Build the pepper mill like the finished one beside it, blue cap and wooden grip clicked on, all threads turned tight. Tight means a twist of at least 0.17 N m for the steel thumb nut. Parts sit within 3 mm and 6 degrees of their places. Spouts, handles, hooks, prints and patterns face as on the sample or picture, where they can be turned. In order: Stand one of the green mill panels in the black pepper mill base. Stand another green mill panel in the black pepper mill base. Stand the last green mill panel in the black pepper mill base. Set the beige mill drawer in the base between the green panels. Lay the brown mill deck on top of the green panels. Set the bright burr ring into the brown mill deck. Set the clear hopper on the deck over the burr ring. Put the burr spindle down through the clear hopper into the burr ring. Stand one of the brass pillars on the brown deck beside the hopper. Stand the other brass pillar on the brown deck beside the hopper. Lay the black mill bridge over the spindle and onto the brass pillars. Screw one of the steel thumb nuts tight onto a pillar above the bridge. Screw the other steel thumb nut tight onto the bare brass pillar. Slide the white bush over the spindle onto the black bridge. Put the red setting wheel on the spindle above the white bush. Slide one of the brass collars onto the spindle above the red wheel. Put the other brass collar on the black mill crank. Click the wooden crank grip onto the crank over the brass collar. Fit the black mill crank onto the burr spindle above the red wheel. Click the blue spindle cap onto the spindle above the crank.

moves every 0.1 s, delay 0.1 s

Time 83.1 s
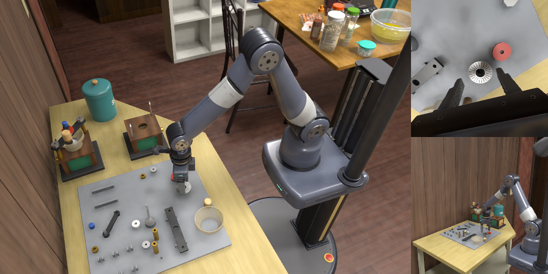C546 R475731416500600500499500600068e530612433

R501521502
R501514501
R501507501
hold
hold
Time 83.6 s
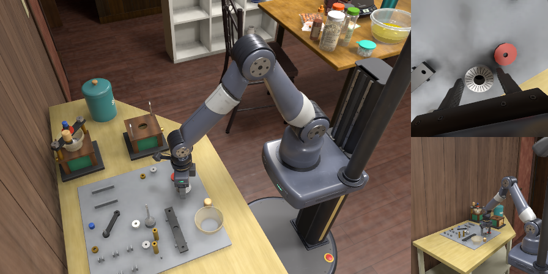C546 R476739416500600500499500600068e526615432

R500499501500500500460
R500499501500500500460
R501500501500500500460
R501500500500500500460
R501500500500500500490
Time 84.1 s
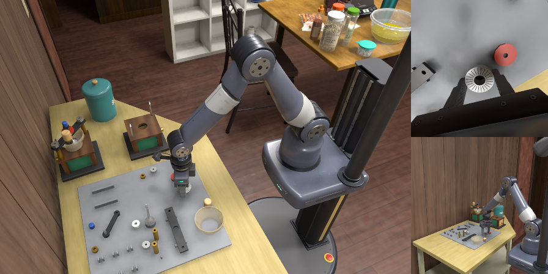C546 R476739416500600500499500600053e526615432

R501500500499500500490
R501500500499500500490
hold
R501500501500500500500
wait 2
R499490503
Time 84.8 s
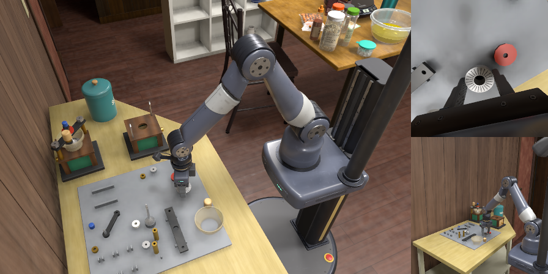C546 R476739416500600500499500600053e526615432

R495480508500502500500
R486474521500504500500
R478472533500506500500
R471472542500508500500
R468474546500509500500
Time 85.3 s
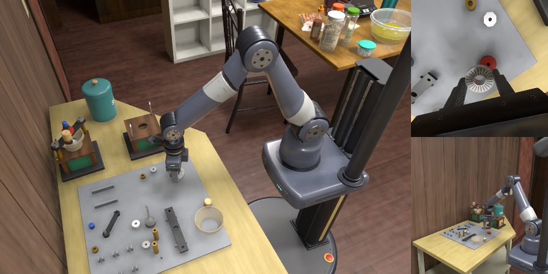C546 R466727429500600499508500600053e529612440

R467475548500509501500
R467474548501509501500
R467474548501509500500
R467474548500510500500
R467475548500510500500
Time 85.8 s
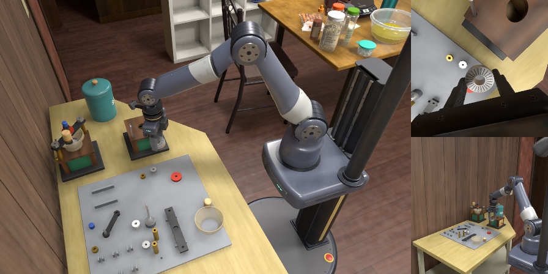C546 R448713455500600499525501597053e523616451

R467475548500509501500
R469480545500508501500
R472487541501508500500
R481501528501506500500
R489511516
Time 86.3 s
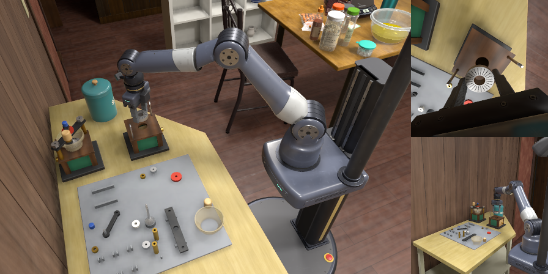C546 R432706477501600500539500592053e513628461

R497509506500501501500
R500502501
hold
hold
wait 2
R502499499
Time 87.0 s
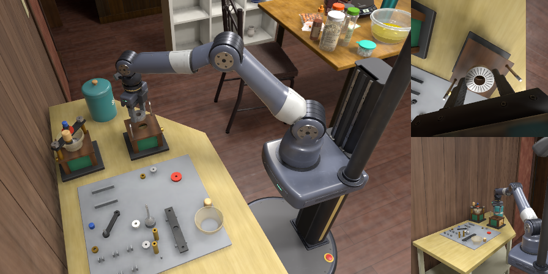C546 R431709478500600500540500592053e511629462

R503499499
R502498499
hold
hold
hold
R505508498
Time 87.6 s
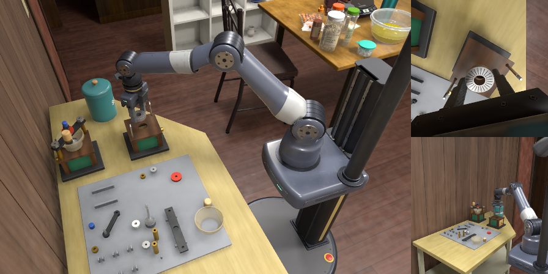C546 R431708478500600500540500592053e512629462

R508516496
R506518497
R503515499
R502509500
hold
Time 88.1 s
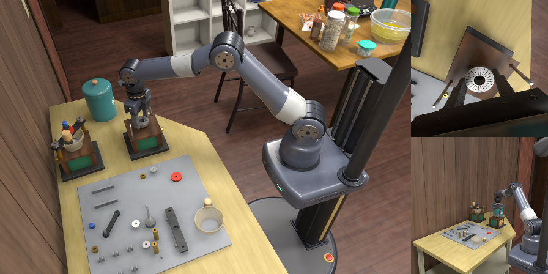C546 R433717477500600500540500592053e511629462

hold
hold
R501499500
R501501500
R501502500
R501503500
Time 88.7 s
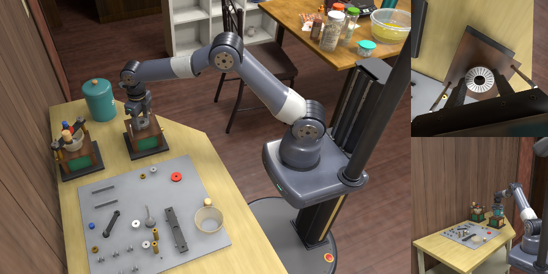C546 R433718477500600500540500592053e511630462

R501504500
R501504500
R501503500
hold
R502500500
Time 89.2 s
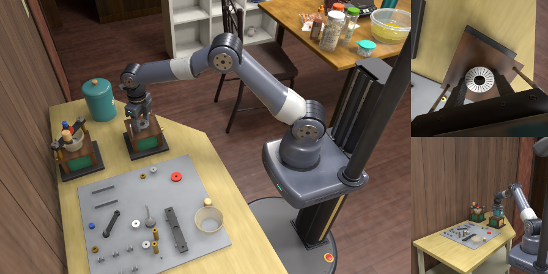C546 R433720477500600500540500592053e511630462

hold
hold
R501501500500500500511
hold
hold
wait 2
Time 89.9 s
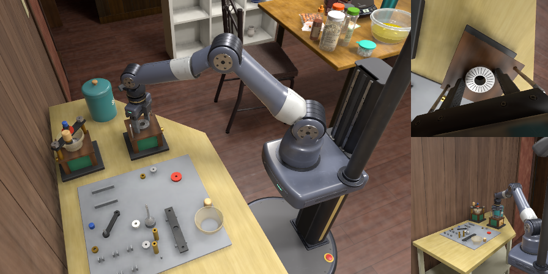C546 R433720477500600500540500592064e511630462

hold
R501487500
R501473500500500500540
R501457500500500500540
R502447500500500500539
R503439497500499500500
R506440492500497500500
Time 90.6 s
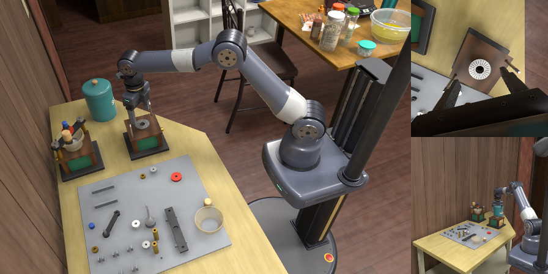C546 R434700477500600500540500592091e515624461

R515451479500493500500
R524469466500488500500
R531491455500484500500
R533512452500483500500
R534521451500482500500
